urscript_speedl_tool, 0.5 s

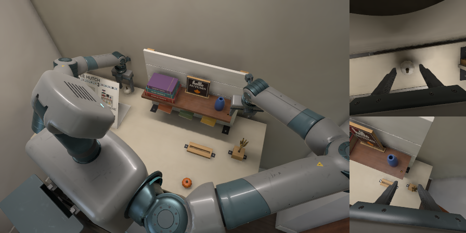R 278 837 576, 5 95 30, 99 -1 -14, 70. L -351 1156 1019, 0 100 0, 93 0 -36, 80. Base. Camera 1200, -2 83 56, 100 2 0

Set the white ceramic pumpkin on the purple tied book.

speedl(in_tool([0.000, 0.000, 0.000, 0.00, 0.00, 0.00]), a=5) # right
rq_move(115) # right
speedl(in_tool([0.000, 0.000, 0.036, 0.00, 0.00, 0.00]), a=5) # left
rq_move(95) # left
set_base([0.000, 0.000, 0.000])
